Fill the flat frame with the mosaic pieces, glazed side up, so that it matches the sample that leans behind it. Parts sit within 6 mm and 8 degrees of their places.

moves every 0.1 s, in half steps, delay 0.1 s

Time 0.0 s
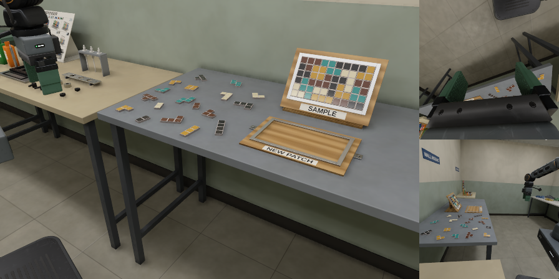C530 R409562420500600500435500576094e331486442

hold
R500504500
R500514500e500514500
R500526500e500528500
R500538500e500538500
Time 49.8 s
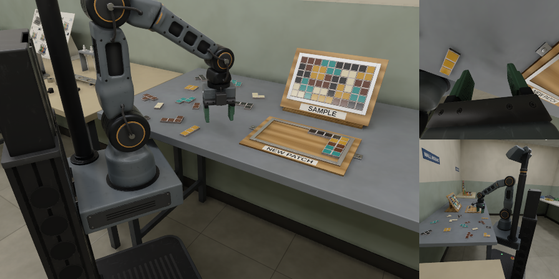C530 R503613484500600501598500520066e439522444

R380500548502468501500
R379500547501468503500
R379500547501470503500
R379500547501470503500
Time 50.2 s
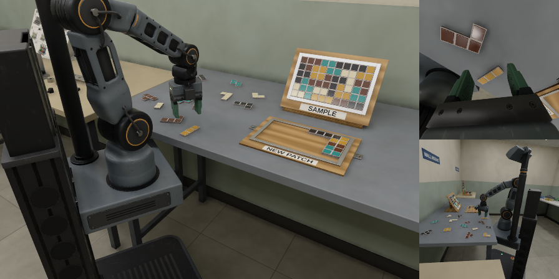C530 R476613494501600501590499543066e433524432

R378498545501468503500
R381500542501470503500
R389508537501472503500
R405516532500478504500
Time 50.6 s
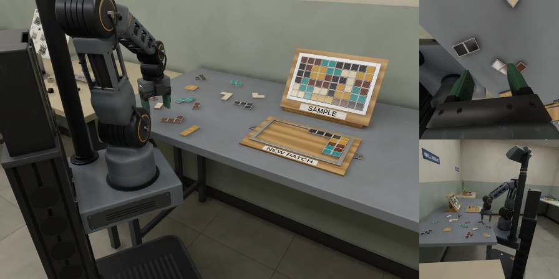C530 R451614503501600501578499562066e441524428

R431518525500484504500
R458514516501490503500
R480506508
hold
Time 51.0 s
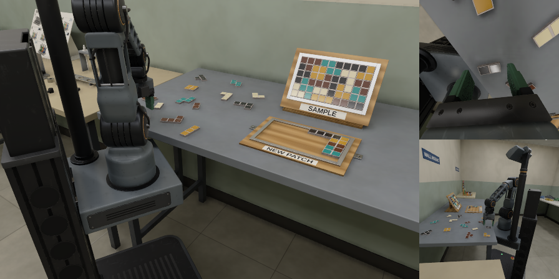C530 R440617507500600501573500569066e444523434

hold
hold
hold
R503512499500498500500
R503524499500496500500
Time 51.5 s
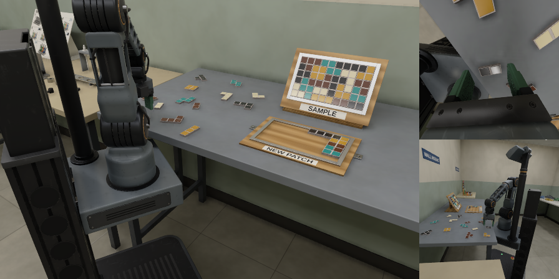C530 R440617507499600501573500569066e443522434

R503528499500496500500
R501526498500498500489
R501518498
R500510500
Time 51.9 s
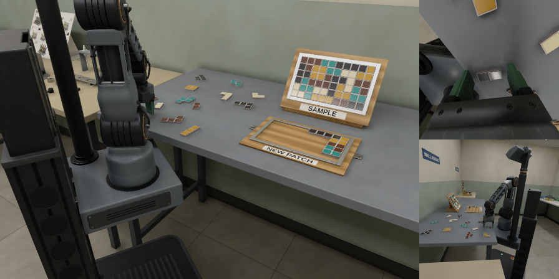C530 R441622507499600501571500570066e443522438

hold
hold
hold
R500500500500500500460
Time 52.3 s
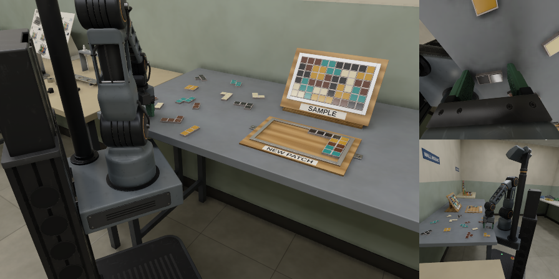C530 R441623507499600501571500570064e443522439

R500500500500500500460
R500500500500500500460
R500500500500500500490
R500500500500500500490
R500500500500500500490
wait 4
R500486500
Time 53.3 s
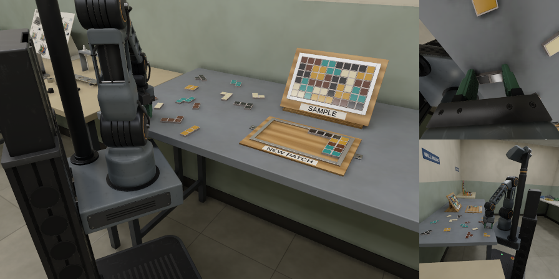C530 R441623507499600501571500570048e443522439

R503472499500498500500
R517464493500494500500
R539464486500488500500
R575466473500476500500
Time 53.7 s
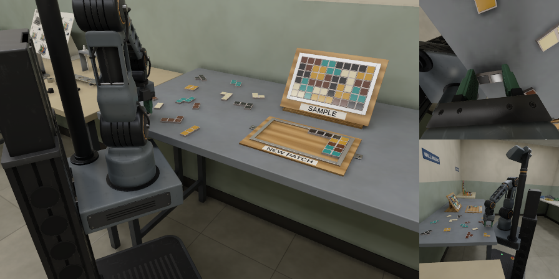C530 R443617506499600501569500573048e442523431

R603474461499464497500
R619486453499460497500
R620496452499460497500
R620500452499458497500
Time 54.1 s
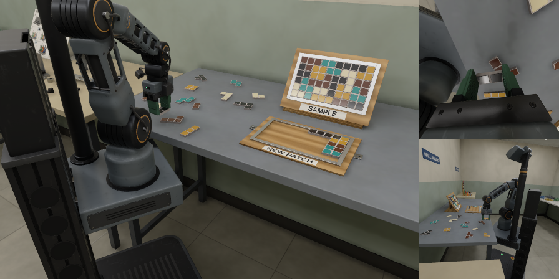C530 R466613497498600501548500588048e433524429

R619500449499458497500
R619502449499460497500
R619502449497460496500
R618500446497458496500
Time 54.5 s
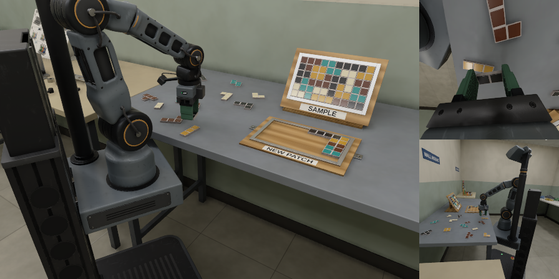C530 R489613487498600502522499598048e432523438

R617500444499458497500
R617500444499458497500
R617500444499458497500
R616500441499458497500
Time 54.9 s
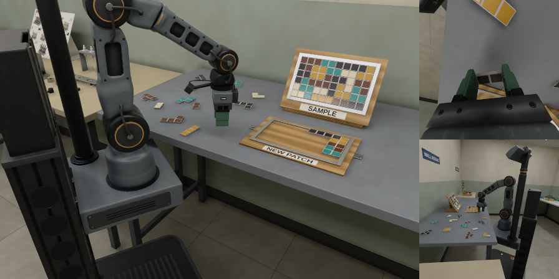C530 R514612475499600501490499600048e445522448

R615502438499460497500
R615502438499460497500
R614502437499458497500
R612502436499458497500
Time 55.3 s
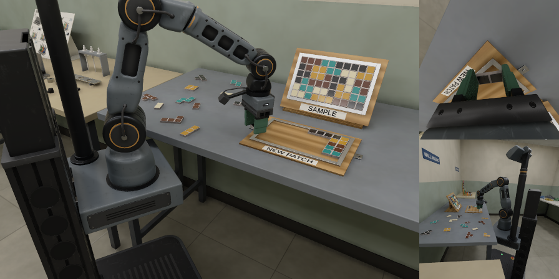C530 R542613460499600501457499590048e469526450

R613502435499458497500
R614510433499460497500
R609516433498460499500
R598522438498464499500
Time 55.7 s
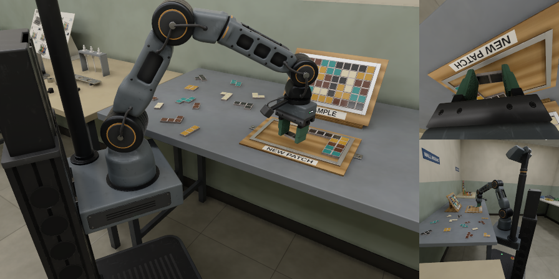C530 R566614445499600501431499572048e489536446

R583526448499468497500
R560524462499476497500
R536518478499486497500
R516508490
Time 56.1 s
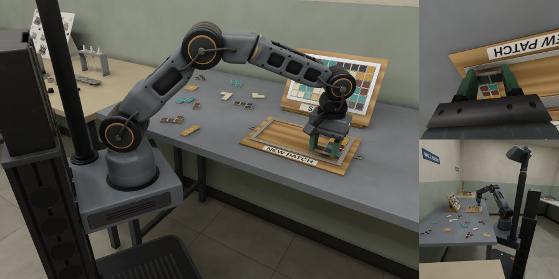C530 R581618435499600500417499556048e500547442

R506504497
hold
hold
hold
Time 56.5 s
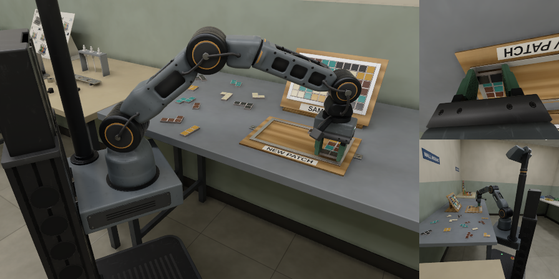C530 R583619434500600500417500555048e501547442

R501502503
hold
R501502503
R501502503
R501506503
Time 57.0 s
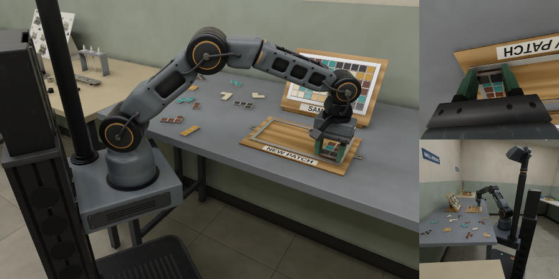C530 R583620435500600500417500555048e501547442

R500508500
R500508500
R500508500
R500506500
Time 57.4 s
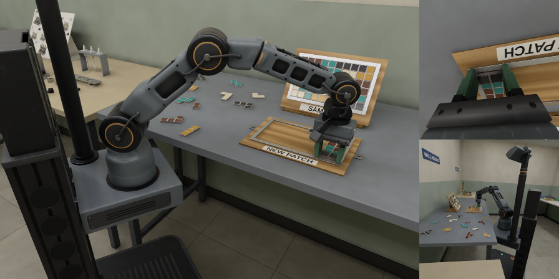C530 R583621435500600500417500555048e501548442

R500504500
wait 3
R498500499
R498500499500500500514
R501500498500500500506
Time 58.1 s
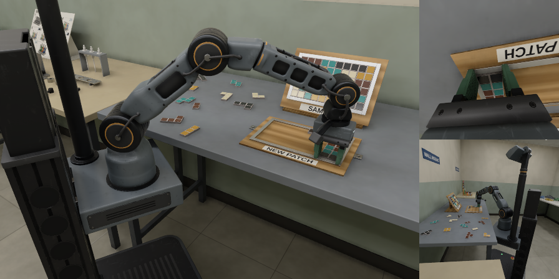C530 R583622435500600500417500555048e502548442

hold
R500500500
hold
hold
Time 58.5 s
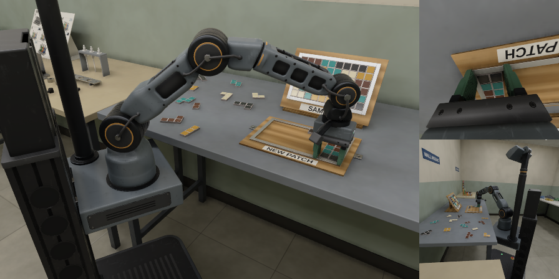C530 R583622435500600500417500555054e502548442

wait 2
R500486500
R499472502500500500512
R490464515500498500500
R482464536
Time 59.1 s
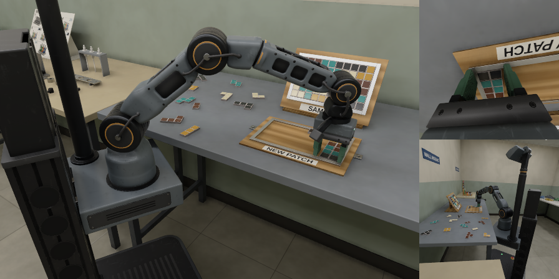C530 R583618435500600500417500555054e500546443

R465472567500498500500
R450484596500496500500
R443492610499496502500
R441498609501496503500
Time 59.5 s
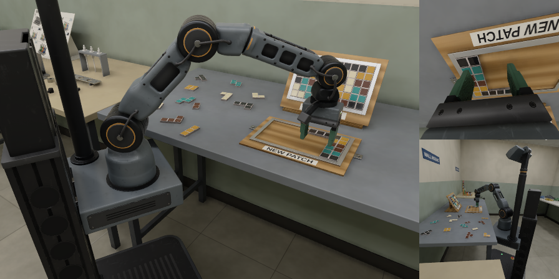C530 R574613452501600500415501553066e491538450

R443500610502496501500
R444500608500496500500
R443500610500496500500
R441500609502496501500
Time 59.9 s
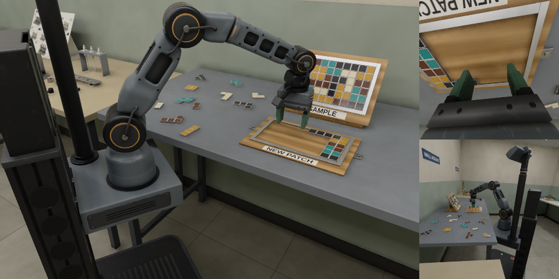C530 R563613473500600500414501551066e485534456

R444500608502496501500
R444500608502496501500
R443500610501494503500
R443500610
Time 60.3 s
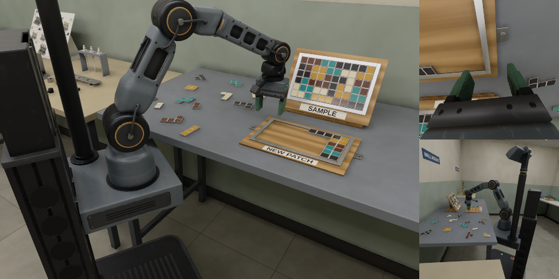C530 R549613501500600500412500548066e478532466

R446500609500496500500
R443500610502496501500
R443500610502496501500
R445500611502496501500
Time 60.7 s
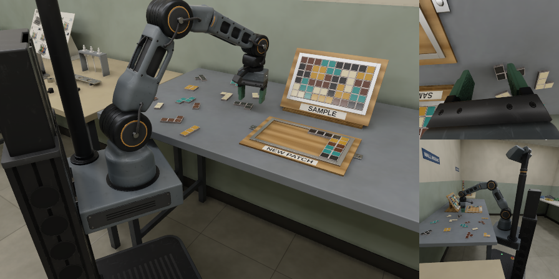C530 R538613522500600500411500545066e475533473

R443500610500496500500
R444502608500494500500
R449510598
R458518586502496501500
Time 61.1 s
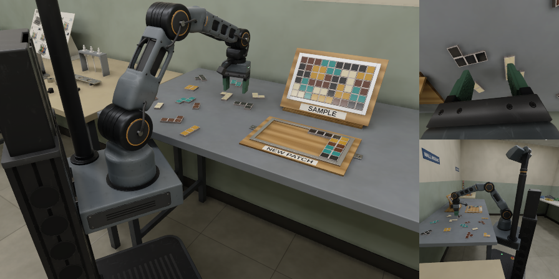C530 R526613546500600499409500542066e473538484

R471518560
R483514534
R492508516
hold
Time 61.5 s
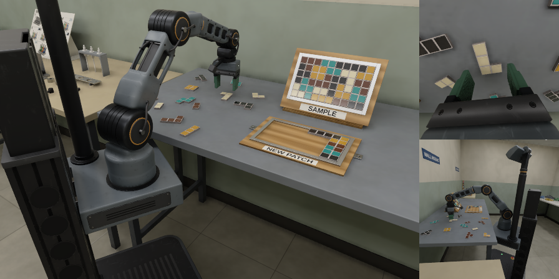C530 R519617560500600500408500540066e473544493

hold
hold
hold
R503512499
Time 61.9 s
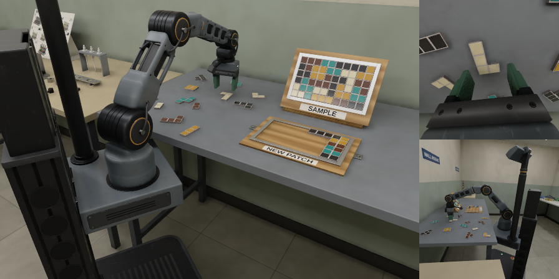C530 R518617560500600500408500540066e473544493

R504524500
R504528500
R502524501500500500489
R500518500
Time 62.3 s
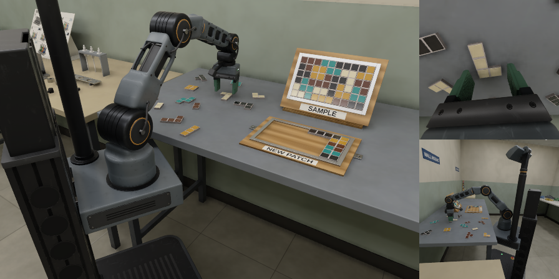C530 R519622560500600500408500540066e474545494

R500510500
hold
hold
R500500500500500500460
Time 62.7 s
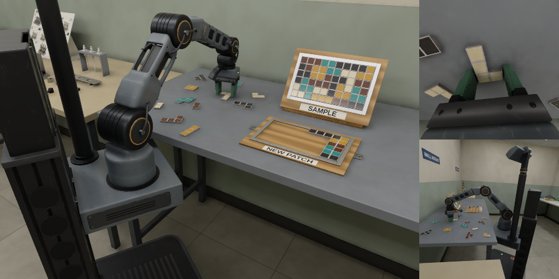C530 R519624560500600500408500540055e474546494

R500500500500500500460
R500500500500500500460
R500500500500500500490
R500500500500500500490
R500500500500500500490
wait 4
R500486500
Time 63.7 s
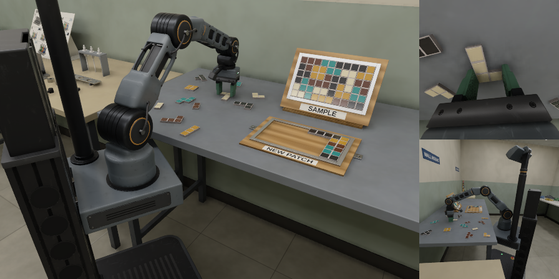C530 R519624560500600500408500540048e474546494

R502472496
R510464485
R525464465500502500500
R547466436500504500500
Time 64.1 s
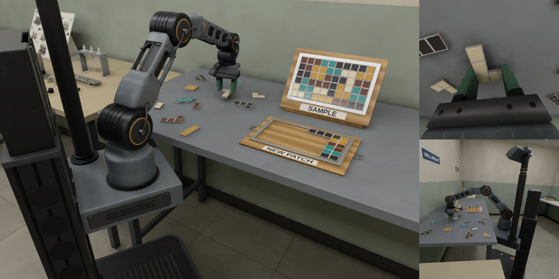C530 R520619559500600500408500540048e474544492

R564472407500506500500
R573484394500506500500
R573496394500506500500
R575500395
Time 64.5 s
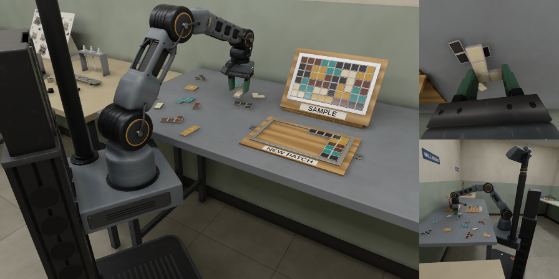C530 R535613538500600501410499544048e477537479

R575500395498504499500
R572500396498506499500
R572500396498506499500
R576500393498506499500
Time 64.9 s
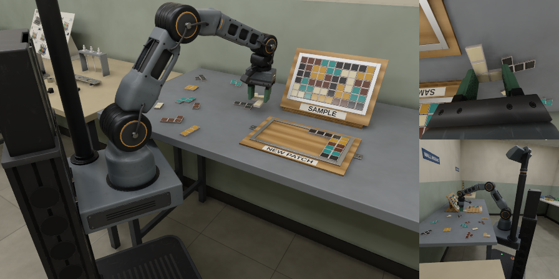C530 R551613515500600501412499548048e483537471

R575500395498506499500
R575500395500506500500
R574500396500504500500
R574508396498504499500
